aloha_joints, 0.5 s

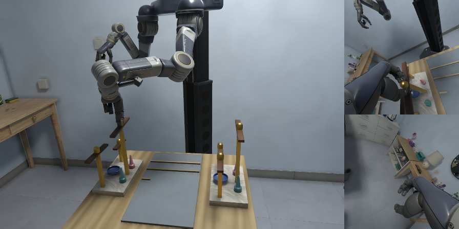R joints 86 31 -45 135 48 -113 -1, 331 -329 393, 0 0 -100, 100 0 0, 30, tips 15 24 125, 24 70 126, 7 69 125, -10 40 66, -21 39 59. L joints 40 63 -53 42 78 -109 -116, 511 318 264, 0 0 -100, 41 91 0, 17, tips 15 -30 124, 24 -62 126, 7 -62 125, -10 -41 60, -21 -41 54. Torso joints 740. Base. Camera 803 1185 605, -49 -80 -34, -84 54 -5
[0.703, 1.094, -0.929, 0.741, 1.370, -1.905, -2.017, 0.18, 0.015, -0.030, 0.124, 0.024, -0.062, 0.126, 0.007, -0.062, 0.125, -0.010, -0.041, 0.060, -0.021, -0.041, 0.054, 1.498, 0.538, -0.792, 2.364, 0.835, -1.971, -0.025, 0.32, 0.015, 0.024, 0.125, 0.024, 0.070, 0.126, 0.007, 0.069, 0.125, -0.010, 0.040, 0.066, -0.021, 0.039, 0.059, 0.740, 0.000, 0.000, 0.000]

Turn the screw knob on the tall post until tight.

[0.717, 1.082, -0.929, 0.769, 1.368, -1.911, -2.006, 0.02, 0.015, -0.038, 0.122, 0.023, -0.058, 0.125, 0.006, -0.060, 0.124, -0.010, -0.042, 0.058, -0.021, -0.041, 0.052, 1.498, 0.537, -0.792, 2.364, 0.835, -1.971, -0.026, 0.32, 0.015, 0.024, 0.125, 0.023, 0.070, 0.126, 0.006, 0.069, 0.125, -0.010, 0.040, 0.066, -0.022, 0.039, 0.060, 0.740, 0.000, 0.000, 0.000]
